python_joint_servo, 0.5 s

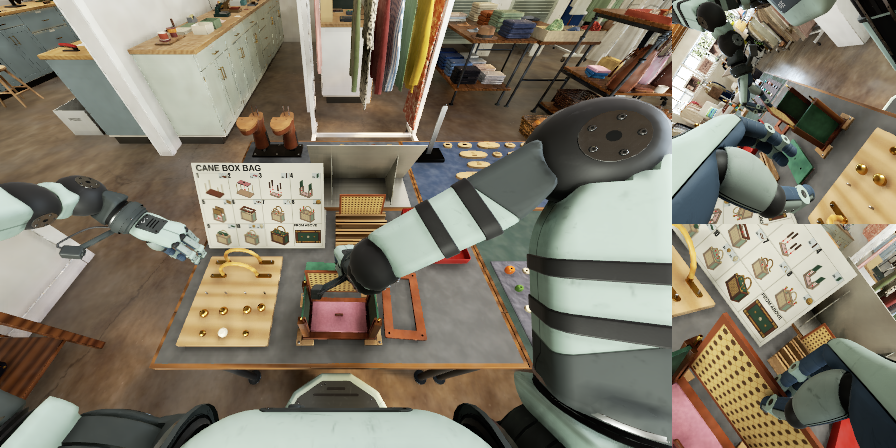R joints 130 7 62 135 59 20 25, 386 -10 182, -2 7 -100, 98 18 -1, 0, tips 13 31 105, 17 44 106, 4 43 104, -10 39 102. L joints 161 47 -12 102 -6 -71 -116, 387 325 250, -3 -17 -98, 14 97 -17, 30, tips 12 -18 105, 20 -60 105, 5 -61 106, -8 -34 56. Torso joints 742. Base. Head 0 50. Camera 130 2 679, 64 0 -77, 0 -100 0
right.servo_j([2.270, 0.130, 1.089, 2.348, 1.025, 0.353, 0.430])
right.gripper.move(0.000)
right.move_thumb(0.013, 0.031, 0.105)
right.move_index(0.017, 0.044, 0.106)
right.move_middle(0.004, 0.043, 0.104)
right.move_ring(-0.010, 0.039, 0.102)
left.servo_j([2.803, 0.812, -0.207, 1.772, -0.097, -1.243, -2.029])
left.gripper.move(0.030)
left.move_thumb(0.012, -0.018, 0.105)
left.move_index(0.020, -0.060, 0.105)
left.move_middle(0.005, -0.061, 0.106)
left.move_ring(-0.008, -0.034, 0.056)
torso.move(0.742)
base.move(0.000, 0.000, 0.000)
head.move(-0.001, 0.879)

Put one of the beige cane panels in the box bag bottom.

right.servo_j([2.170, 0.069, 1.010, 2.332, 1.007, 0.495, 0.454])
right.move_thumb(0.013, 0.044, 0.100)
right.move_index(0.017, 0.038, 0.104)
right.move_middle(0.004, 0.041, 0.103)
right.move_ring(-0.010, 0.036, 0.101)
left.servo_j([2.807, 0.811, -0.208, 1.774, -0.096, -1.243, -2.028])
head.move(0.001, 0.879)
